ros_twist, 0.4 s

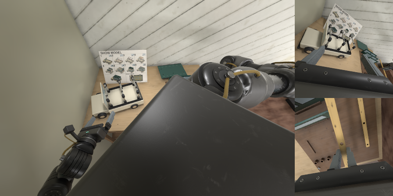R 23 -682 148, 0 -1 -100, -81 -59 1, 17. L 386 -68 317, 52 -77 -38, -68 -64 36, 110. Base. Head -52 57. Camera 93 -55 790, 33 -42 -84, -79 -62 0

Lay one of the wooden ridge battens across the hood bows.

right_twist: {linear: {x: 0.184, y: 0.122, z: 0.057}, angular: {x: 0.00, y: -0.01, z: -0.37}}
right_gripper: {position: 0.000}
left_twist: {linear: {x: 0.000, y: 0.000, z: 0.000}, angular: {x: 0.00, y: 0.00, z: 0.00}}
left_gripper: {position: 0.110}
cmd_vel: {linear: {x: 0.000, y: 0.000}, angular: {z: 0.000}}
head: {pan: 0.00, tilt: 0.00}
